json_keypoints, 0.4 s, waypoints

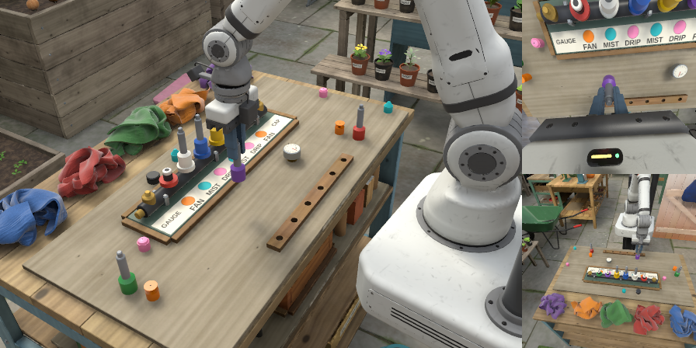R 481 121 163, 0 1 -100, 12 -99 -1, 15. Base. Camera -104 746 752, 51 -61 -61, -78 -62 -4
{"arm": {"points": [481.5, 119.9, 283.5, 478.9, 137.9, 163.6, 483.0, 103.5, 163.4]}, "base": [0.0, 0.0, 0.000]}

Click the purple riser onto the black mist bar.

{"arm": {"points": [585.9, 14.7, 307.0, 584.4, 24.9, 187.1, 586.8, 4.8, 187.0]}, "base": [-0.1, 0.0, 0.000]}
